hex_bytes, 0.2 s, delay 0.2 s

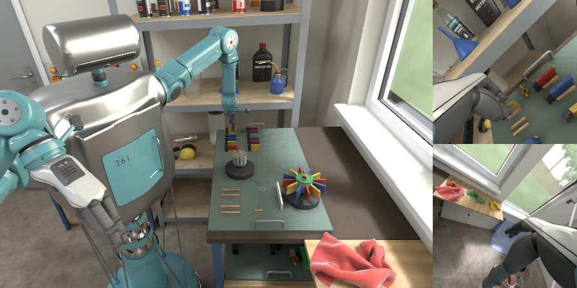R -224 363 340, 0 100 0, 81 0 -58, 96, tips 15 -12 123, 21 106 124, 4 106 125. L 49 691 1289, 0 100 0, -4 0 -100, 0, tips 16 -38 124, 17 -54 125, 7 -44 70. Base. Camera 1541, -3 52 85, 100 6 0

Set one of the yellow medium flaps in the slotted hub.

8008008008008008000008008008008008008008008008007FD8846B98028016E1FF68008008008008008008007FF7E8800800800
